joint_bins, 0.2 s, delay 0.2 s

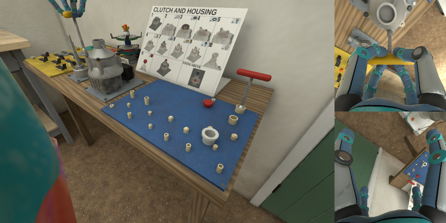R joints 121 70 -78 96 127 -109 -32, 382 -249 1301, 0 0 -100, 0 100 0, 126, tips 0 -73 123, 72 0 123, 0 72 123, -72 0 123. L joints 77 120 -89 98 -72 79 -96, 284 641 1056, 0 1 -100, 3 -100 -1, 18, tips 0 15 122, 16 0 122, 0 -16 122, -16 0 122. Torso joints 482. Base. Head 47 37. Camera 135 63 1089, 54 58 -61, 73 -68 0

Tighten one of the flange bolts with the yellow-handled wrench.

128 128 128 128 128 128 128 255 128 128 128 128 128 128 128 128 128 128 128 128 126 128 129 126 130 128 57 8 128 128 128 128 128 128 128 128 128 128 128 128 128 128 128 128 128 128
